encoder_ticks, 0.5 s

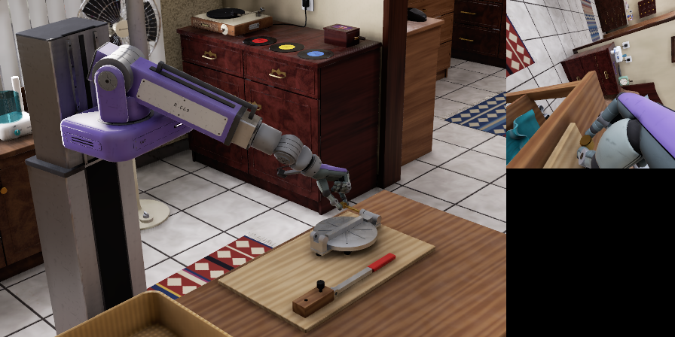R joints -25 66 31 39 -24 -98, 588 288 49, 55 -9 -83, 16 99 0, 0, tips 15 34 122, 16 62 122, 7 33 70, -8 28 65, -17 31 57. Torso joints 711. Base. Camera 1596 -1401 1054, -56 72 -41, 80 60 -4
1769,2795,31,2492,1775,932,0,15,34,122,16,62,122,7,33,70,-8,28,65,-17,31,57,711,0,0,2048

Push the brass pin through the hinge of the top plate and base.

1784,2803,47,2497,1762,920,0,15,43,119,17,54,120,7,33,70,-9,29,63,-17,31,58,711,0,0,2048
